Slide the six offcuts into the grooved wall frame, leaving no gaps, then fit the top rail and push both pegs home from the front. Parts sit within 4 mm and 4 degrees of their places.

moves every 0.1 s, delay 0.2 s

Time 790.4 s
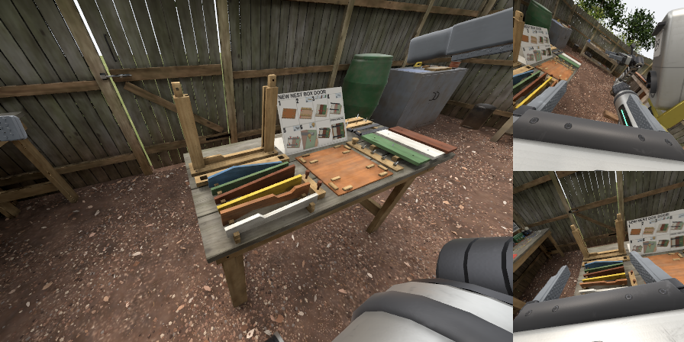C537 R552502309450529582586503551110e622545265 L453511274592507539539466414110e393574228 E472538

hold
E510502
E532507
E556512
E567515
E555512
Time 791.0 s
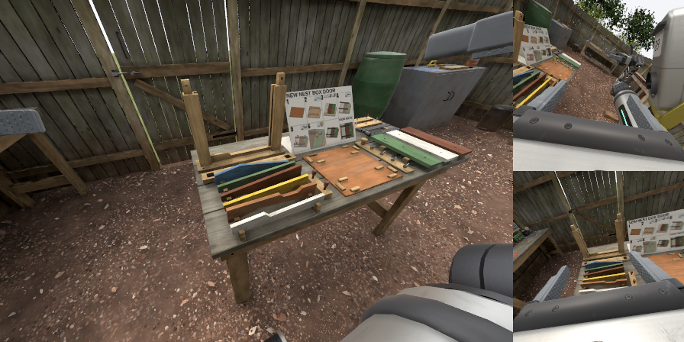C538 R557502305456529585589503545110e624545256 L457510277594507532533466412110e393574236 E476538

hold
hold
hold
hold
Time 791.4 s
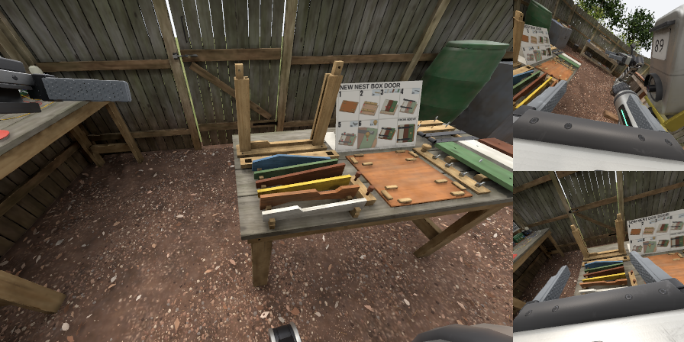C541 R573501292476529593597503525110e627544229 L468509286599507510512466407110e398573260 E488541

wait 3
R500497500 L500497500
R500490500e500490501 L500490500e500490501
R500482500e500482500 L500482500e500482500
R500477500e500477500 L500477500e500477500
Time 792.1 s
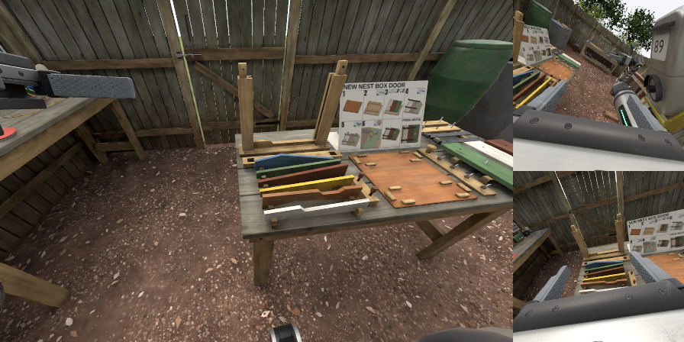C541 R573500291476529593597503524110e627543229 L469509286599507510512466407110e398572261 E489541

R500478500e500478500 L500478500e500478500
R500483500e499483497 L500483500e501482498
R500491500e499492497 L500491500e501491498
L500498500
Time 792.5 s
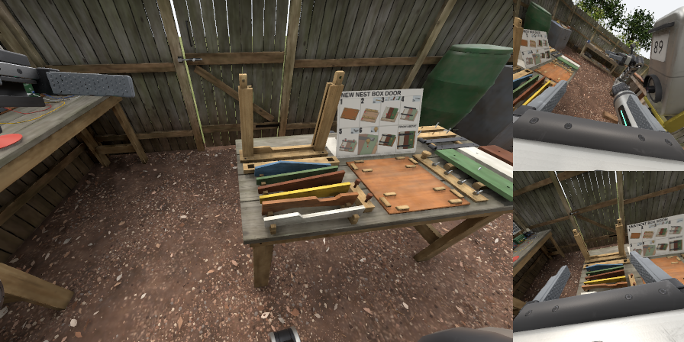C541 R573500291476529593597503524110e627544229 L469508286599507510512466407110e398573261 E489541

R500500500
hold
hold
R498500508498500500500 L498500503501499502500
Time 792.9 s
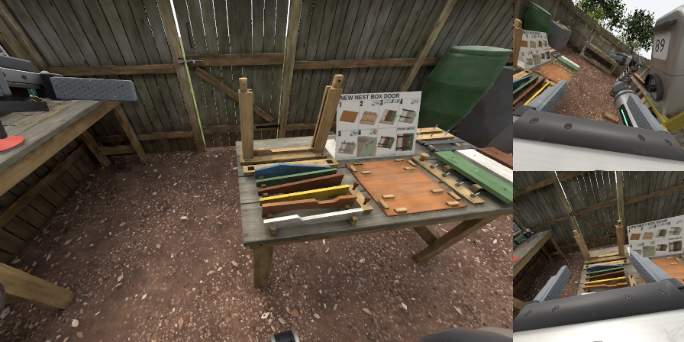C541 R573501291476529593597503524110e627544228 L469509286599507510512466407110e398573260 E489541

R496500519496501499500 L496500508503498505500
R494500533493501498500 L493501516505496509500
R492501544491502497500 L489501522506495512500
R490504550489502497500 L487501525507494515500
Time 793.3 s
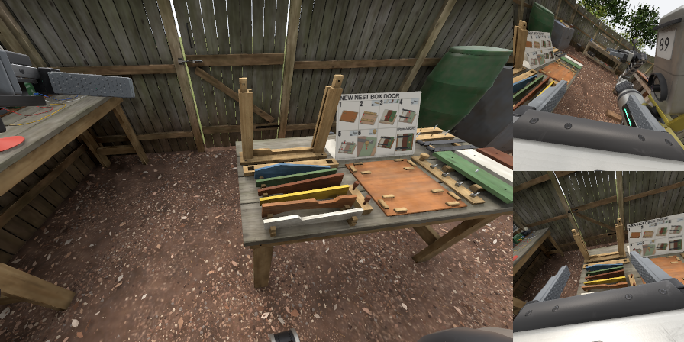C541 R572501297477533592597503523110e628540231 L468509289599512512515469406110e397571261 E489541

R488507550489502497500 L486501526508493516500
R488510549490502498500 L486501527509493516500
R488514547490503498500 L486500527509493516500
R487519546490503497500 L486500527509493516500
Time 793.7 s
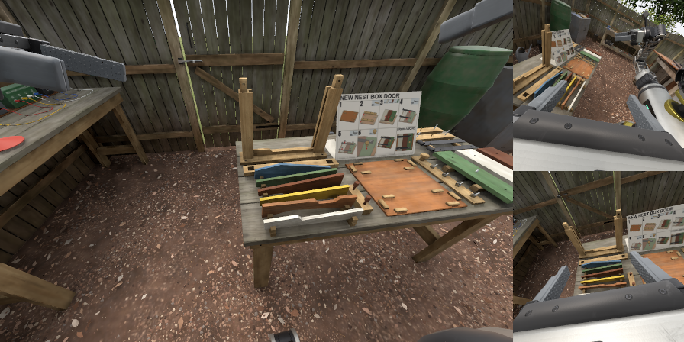C541 R567504320481550585598502521110e627527260 L461510301591533525531487406110e392558265 E489541

R486523544491502497500e483499539 L485500527508493516500
R486527542491502497500e485501531 L485500527508493516500
R487528540491502497500e485502528 L486500526509493516500
R488527534492502498500e485504525 L486500526509494515500
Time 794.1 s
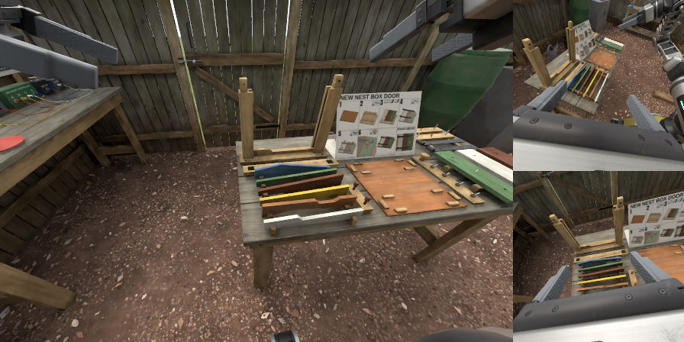C541 R562512337485561578598502517110e622526275 L456510311580548537540505408110e391550267 E489541

R490523528494501498500e487503519 L485499525508494514500
R493516519496501499500e491503513 L488499521506494512500
R496508511 L491499516505495510500
R498503505499500500500 L494499511504497507500
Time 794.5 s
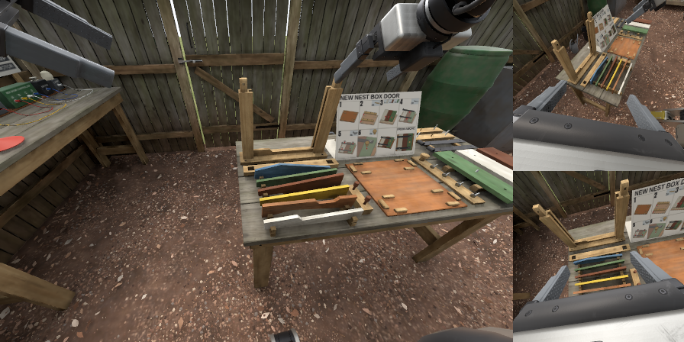C541 R557524351489570570599500515110e614528287 L449510323562559551545526415110e391541270 E489541

R500501501 L496500507503498504500
R500500500 L498500504501499502500
hold
hold
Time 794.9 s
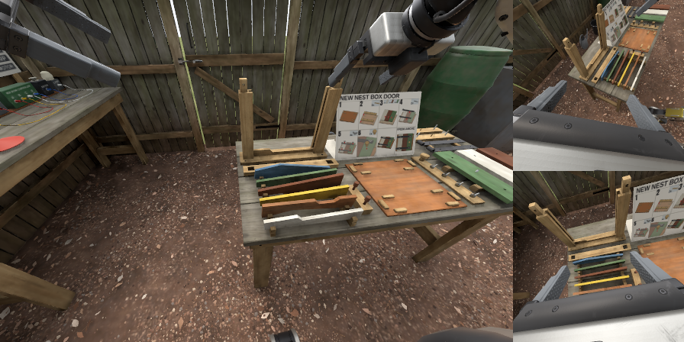C541 R556525353489571570599500515110e614529288 L447510327556561555545533417110e391539270 E489541

L500500499
hold
hold
B500500502
B500500509
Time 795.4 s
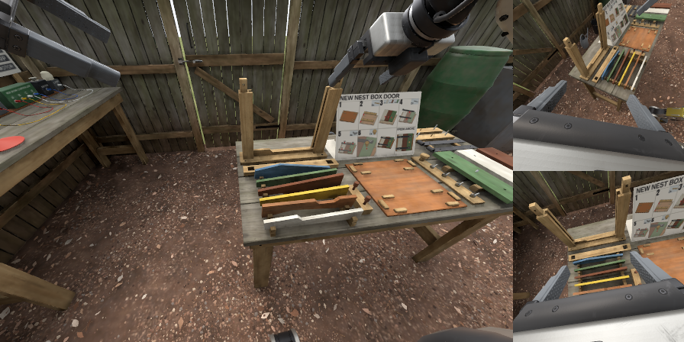C541 R556525353489571570599500515110e614529288 L447510326556562555545533417110e391539270 E489541

B500500519
B500500530
R499500500 L499500500 B500500539
B500500548
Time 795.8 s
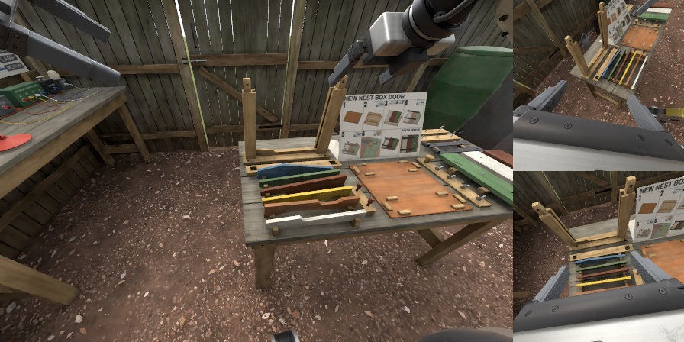C541 R556525353489571570599501515110e614529288 L447510326556562555545533417110e391539270 E489541

R499500500 L499500500 B500500556
B500500563
R499500500 B500500569
B500500574
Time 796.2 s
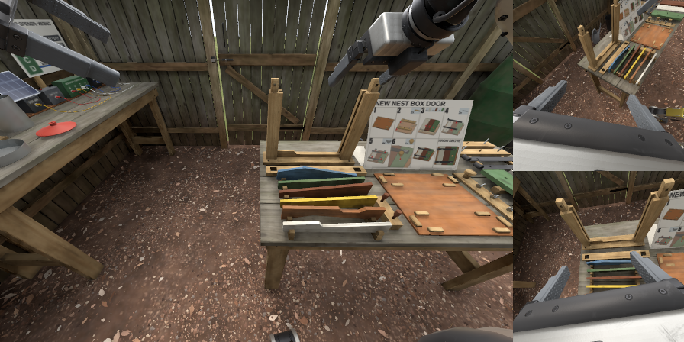C541 R556525353489571570599501515110e614529288 L447510326556562555545533417110e391539270 E489541

L499500499 B500500578
B500500580
R499499500 B500500581
B500500581
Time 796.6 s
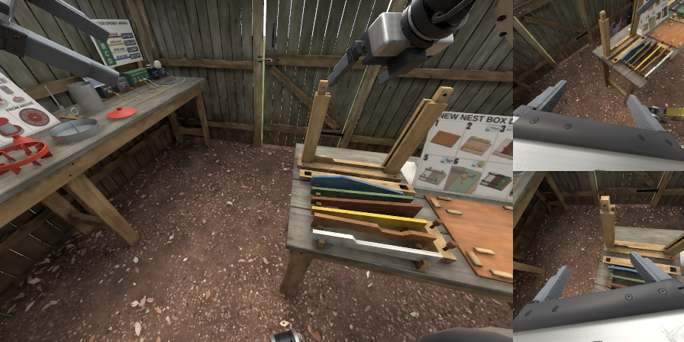C541 R556525353489571570599501515110e613529288 L447510326556562555545533417110e391539270 E489541

R500500500 B500500580
B500500577
B500500572
B500500567
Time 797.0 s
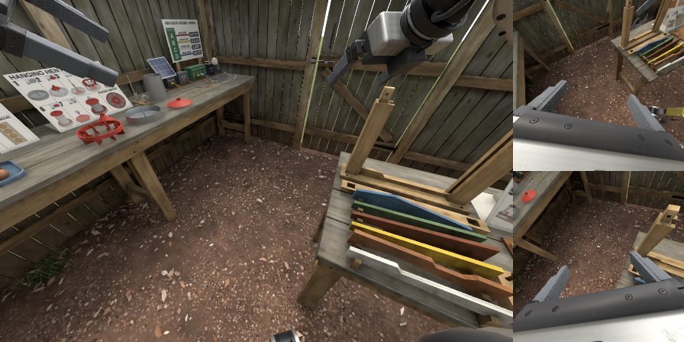C541 R555525353489571570599500515110e613528288 L447510326556562555545533417110e391539270 E489541

B500500561
L501500500 B500500554
R501500500 B500500546
L501500501 B500500536
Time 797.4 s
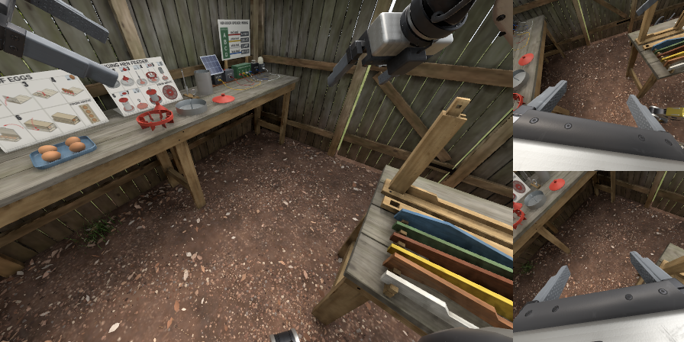C541 R556525353489571570599500515110e613529288 L447510326556562555545533417110e391539270 E489541

B500500527
R501500500 B500500517
R502500499 L502500500
B505500501
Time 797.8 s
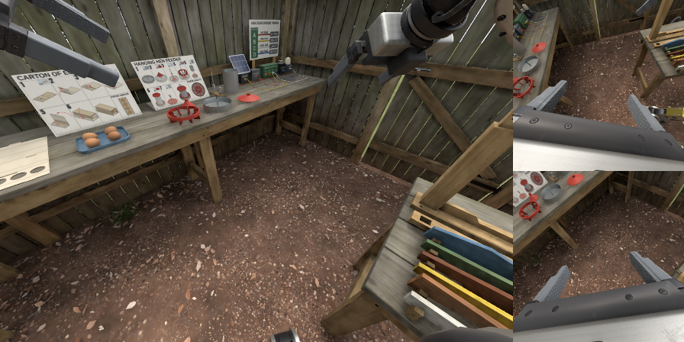C541 R556525353489571570599500515110e614529288 L447510327556562555545533417110e391539270 E489541

B514500500
B524500501
B533500502
B542500503
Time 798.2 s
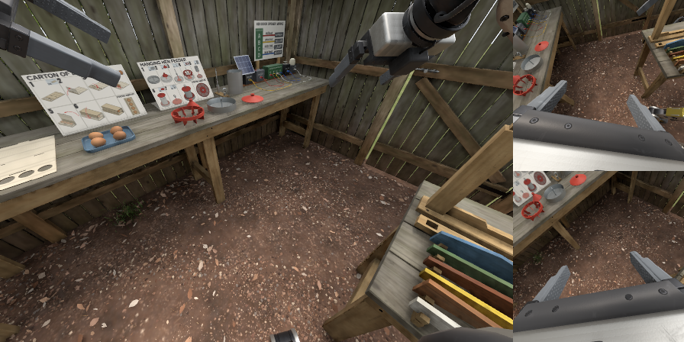C541 R556525353489571570599500515110e614529288 L447510326556561555545534417110e391539271 E489541

B550500504
B556500504
B561500504
B566501504
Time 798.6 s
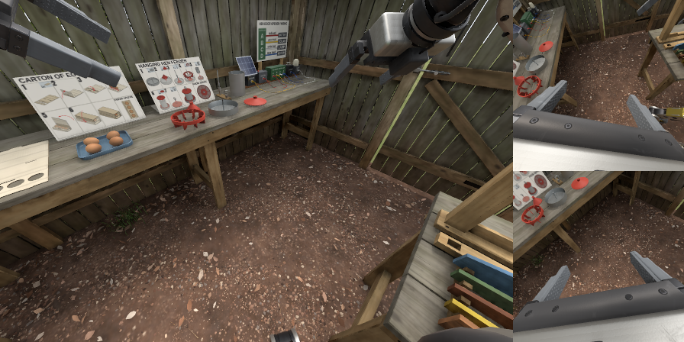C541 R556525353489571570599500515110e614529288 L447510326556562555545533417110e391539271 E489541

B569501504
B570500504
B569500504
B567500504
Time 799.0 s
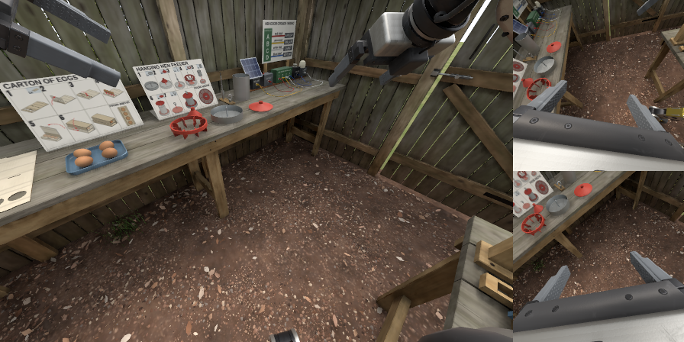C541 R556525353489571570599500515110e614529288 L447510326556562555545533417110e391539270 E489541

B564500504
B560500504
B555500503
B548500503
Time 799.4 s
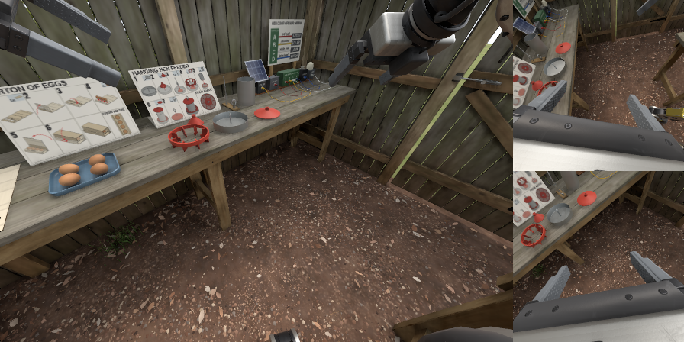C541 R556525353489571570599500515110e614529288 L447510326556562555545533417110e391539270 E489541

B540500503
L500499499 B531500502
B522500501
B512500501
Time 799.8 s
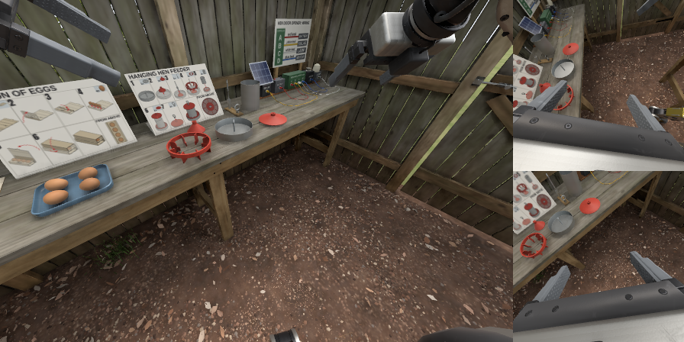C541 R556525353489571570599500515110e614529287 L447510326556562555545533417110e391539270 E489541

B504500500
B502500496
B504500491
B507500487
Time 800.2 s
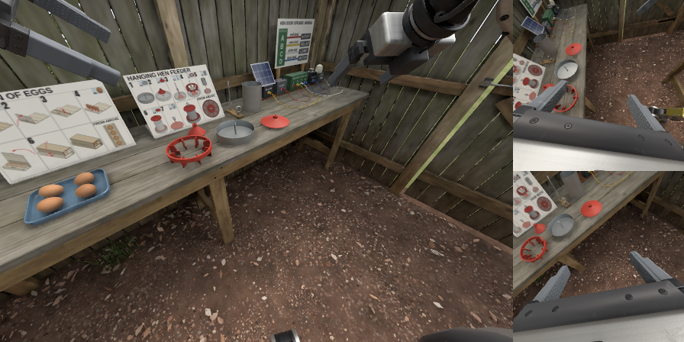C541 R556525353489571570599500515110e614529288 L447510327556562555545533417110e391539270 E489541

B510500483
B512500478
B514500473
B517500469
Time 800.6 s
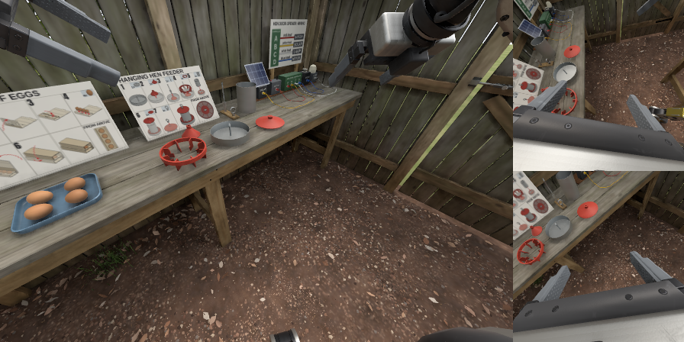C541 R556525353489571570599500515110e614529288 L447510327556562555545533417110e391539271 E489541

R501500500 B519499465
L501500501 B521499460
B523499456
B526499452
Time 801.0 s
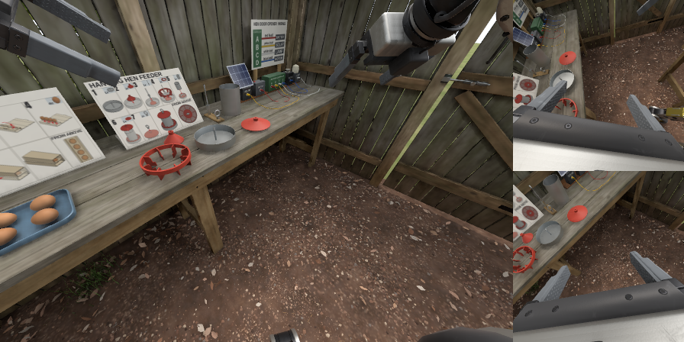C541 R556525353489571570599500515110e614529288 L447510327556562555545533417110e391539271 E489541

B528499449
B529499445
B531498441
B533498437
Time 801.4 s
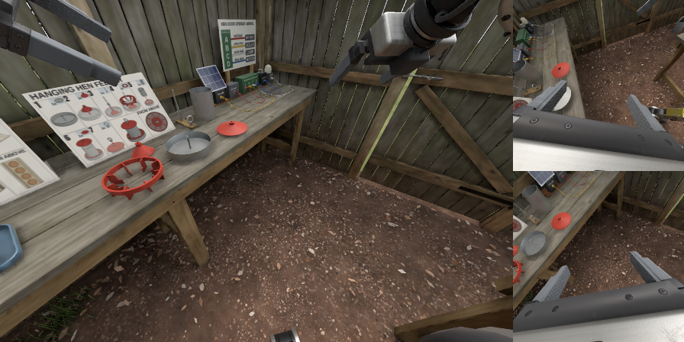C541 R556525353489571570599500515110e614529288 L448510327556562555545533417110e391539271 E489541

B535498434
B536498432
R501500500 B537497429
B539497426
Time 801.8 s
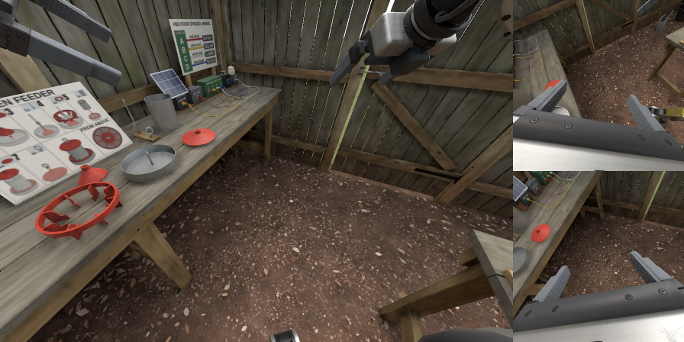C541 R556525353489571570599500515110e614529288 L448510327556562555545533417110e391539271 E489541

B541497423
B542497421
B542497419
R501500499 L501500500 B543497418
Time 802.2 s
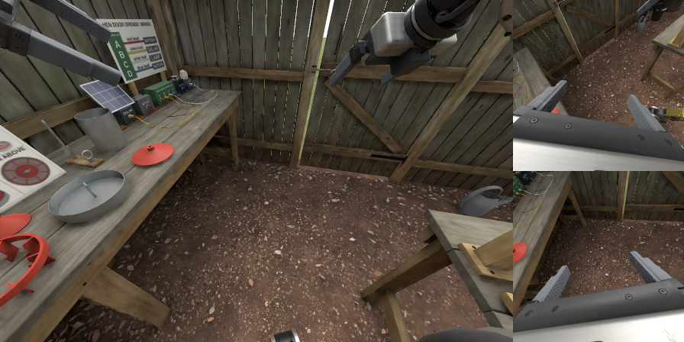C541 R557525353489571570599500515110e614529287 L448510327556562555545533417110e391539271 E489541

B544497416
B545497415
B546496414
L501500500 B547496413
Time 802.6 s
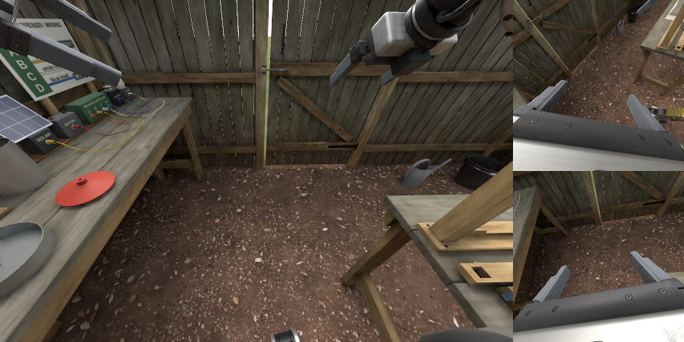C541 R557525352489571570599500515110e614529287 L448510327556562555545533417110e391539271 E489541

B547496412
B546496411
B546496412
B546496412
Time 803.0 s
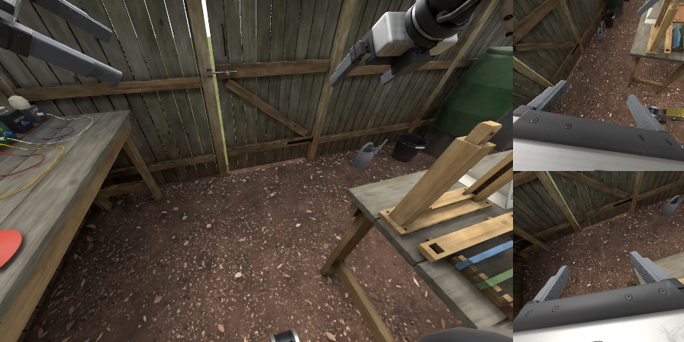C541 R557525352489571570599500515110e614529287 L448510327556562555545533417110e391539271 E489541

B546497412
B546497413
B546497414
B545496415
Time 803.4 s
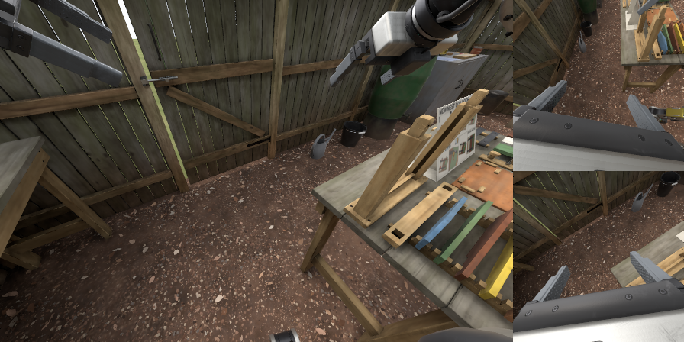C541 R557525352489571570599500515110e614529287 L448510327556562555545533417110e391539271 E489541

B544496416
B543497418
B543497420
B542497422
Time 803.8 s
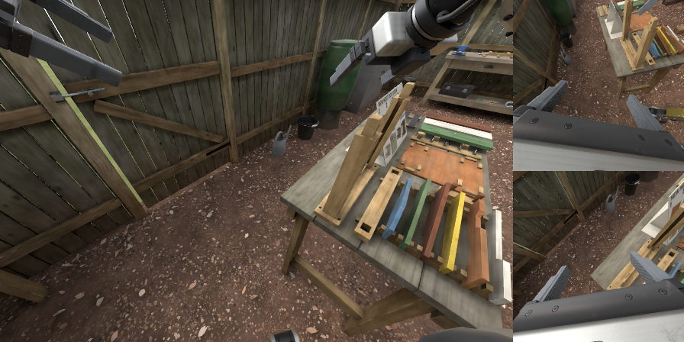C541 R557525352489571570599500515110e614529287 L448510327556562555545533417110e391539271 E489541

B540497424
B538498426
B537498429
B536498432
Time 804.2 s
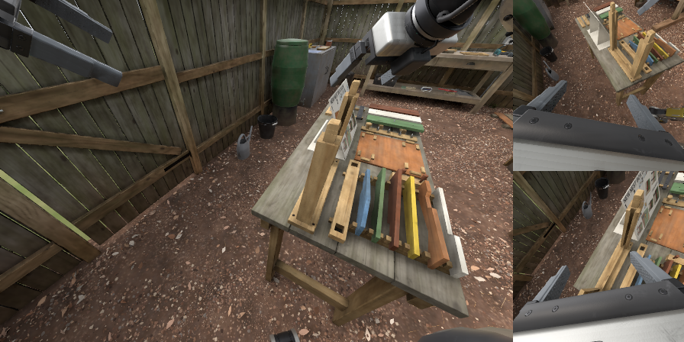C541 R557525352489571570599501515110e614529287 L448510327556562555545533417110e391539271 E489541

B534498436
R500500500 B533498439
B531498442
B529498445
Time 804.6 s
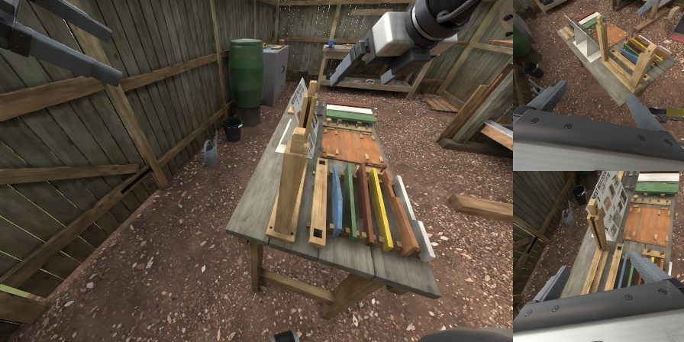C541 R557525352489571570599501515110e614529287 L448510327556562555545533417110e391539271 E489541

B526499449
R500500500 L500499499 B524499454
B523499458
L499500499 B521499462
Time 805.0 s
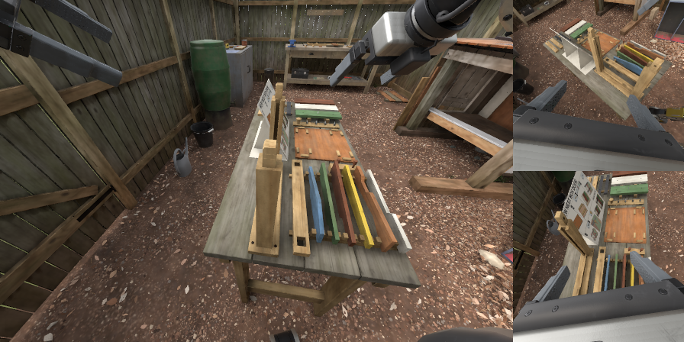C541 R557525352489571570599501515110e614529287 L448510327556562555545533417110e391539271 E489541

B518500465
B516500470
R499499499 B513500474
B511500479
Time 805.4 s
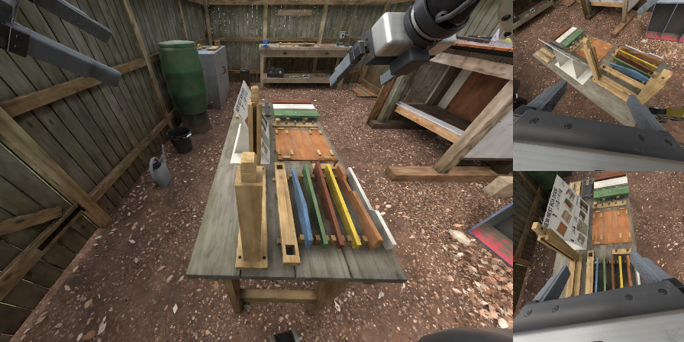C541 R556525353489571570599501515110e614529287 L447510327556562555545533417110e391539270 E489541

B509500484
R499500500 L499499499 B506500489
L499500500 B504500493
hold
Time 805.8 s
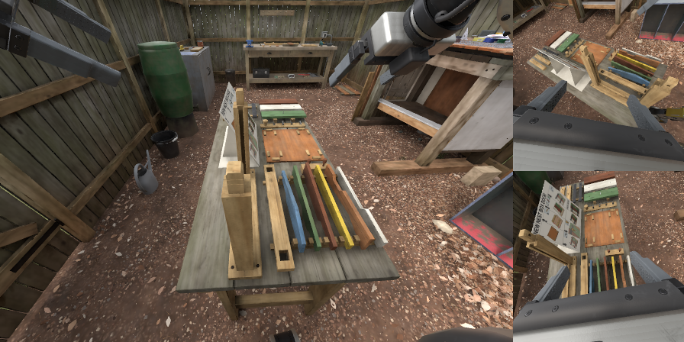C541 R556525353489571570599501515110e614529288 L447510327556562555545533417110e391539271 E489541

hold
hold
hold
hold
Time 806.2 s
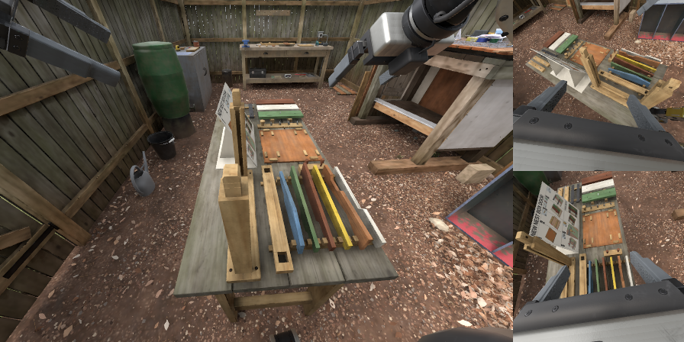C541 R556525353489571570599501515110e614529288 L447510327556562555545533417110e391539270 E489541

R500501500500500500460
R500507500500500500460
R499515500500501500460
R499528500500501500460
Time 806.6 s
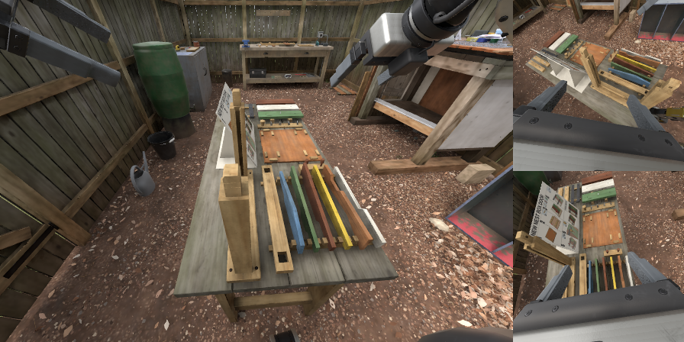C541 R556525353489571570599501515087e614529288 L447510327556562555545533417110e391539270 E489541

R498541500499501500468
R498549500499501500500
R497551500500502500500
R497552499
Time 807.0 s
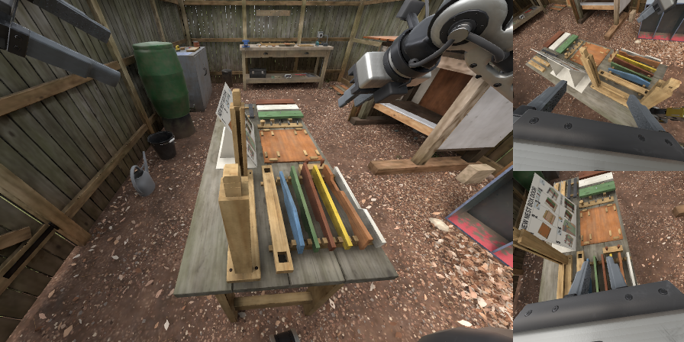C541 R555539353490571569599501514030e616532284 L447510327556562555545533417110e391539270 E489541

R497552499500501500500
R497552500499501500500
R497552500499502500500
R497552500
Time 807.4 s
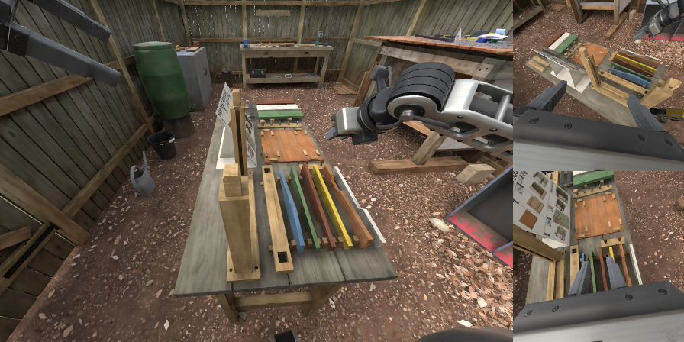C541 R554562353492571570599500511030e619537279 L447510327556562555545533417110e391539270 E489541

R497552500500501500500
R498550500500502500500e495513503
R497547499e495511504
R498539500500501499500e496512503
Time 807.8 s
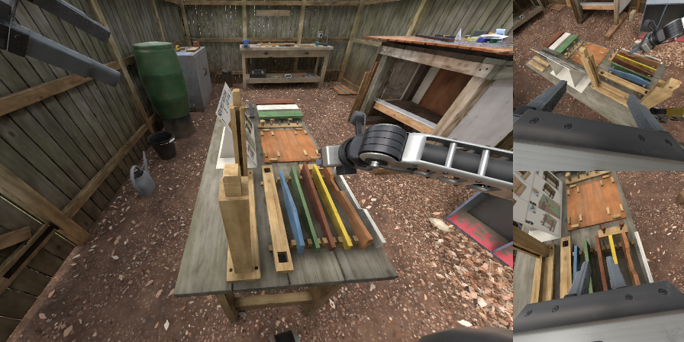C541 R553584353493572569600500509030e619543279 L447510327556562555545533417110e391539270 E489541

R499531499499501500500
R499521500
R499512500
R500506500
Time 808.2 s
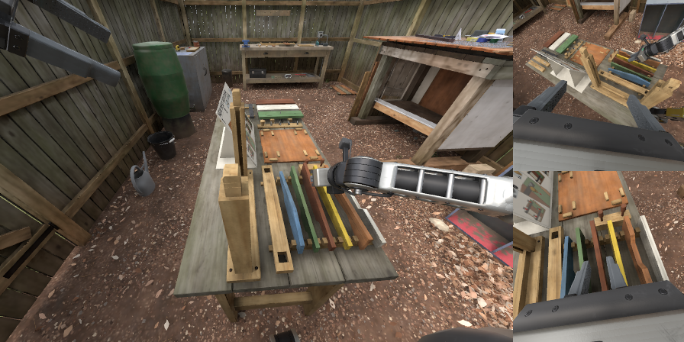C541 R552600353495572569600500507030e617548280 L447510327556562555545533417110e391539270 E489541

hold
R500500500
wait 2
R500502502
R499504504
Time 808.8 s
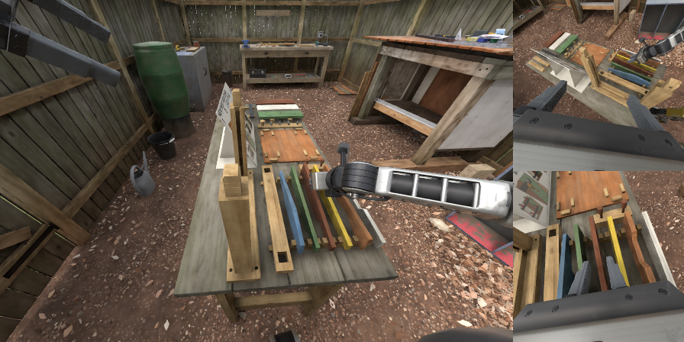C541 R552602353495572569600500507030e617550280 L447510327556562555545533417110e391539270 E489541

R499509508
R499513512
R498516515
R498517516
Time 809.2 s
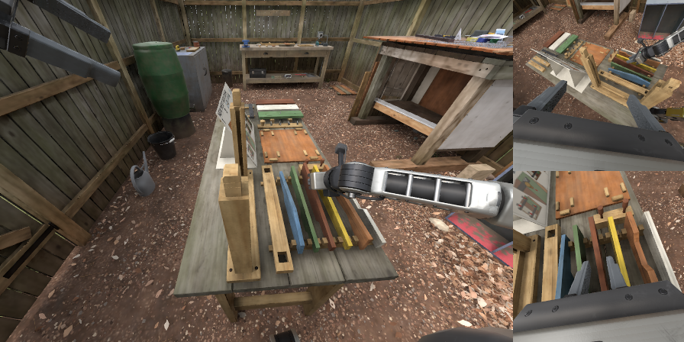C541 R552605355495573569600500507030e616551281 L447510327556562555545533417110e391539271 E489541

R498516515
R498514513
R499510510
R500506506
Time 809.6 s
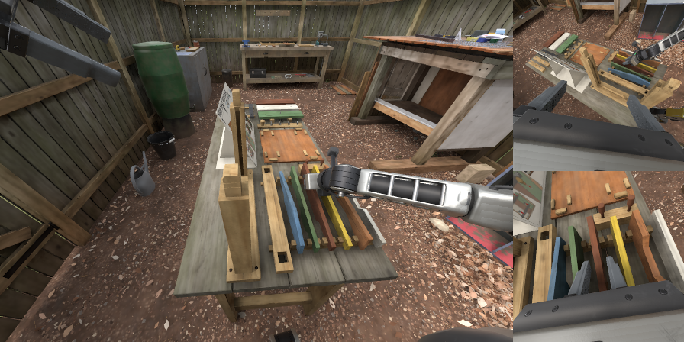C541 R551612362495573569600500507030e612555284 L447510327556562555545533417110e391539270 E489541

R500502503
hold
hold
R500500500500501500470
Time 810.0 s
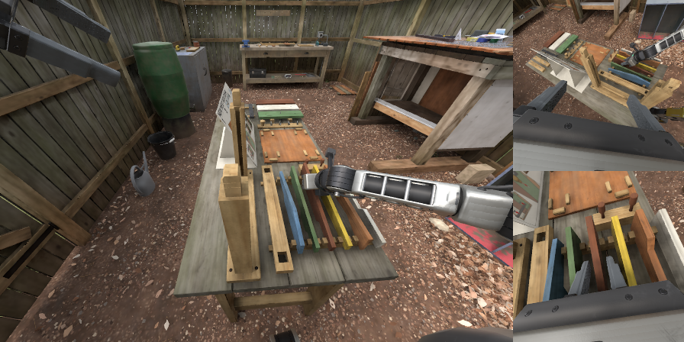C541 R551614364495573569600500507030e610557286 L447510327556562555545533417110e391539270 E489541

hold
R500500500
hold
R500499500
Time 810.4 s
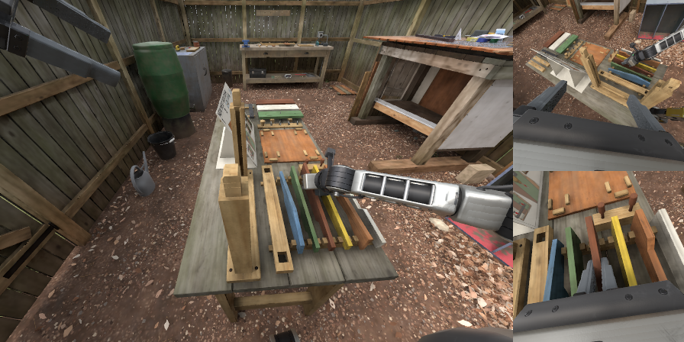C541 R551614364495573569600500507012e610557286 L447510327556562555545533417110e391539270 E489541

R500493500
R500483500
R500468500
R499456500e506481502
R497449500
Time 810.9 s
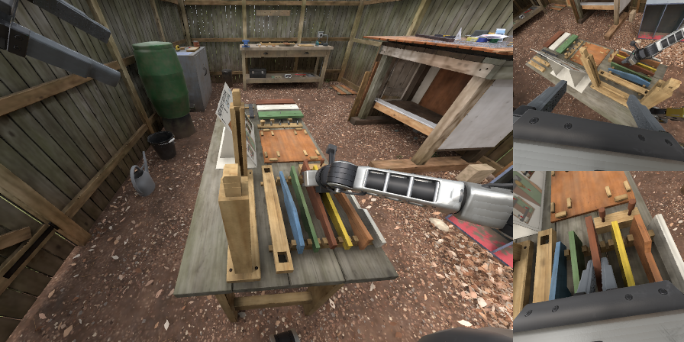C541 R551609364495573569600500507012e611556286 L447510327556562555545533417110e391539270 E489541

R493448500
R487450499
R480452499499499500500
R474454499
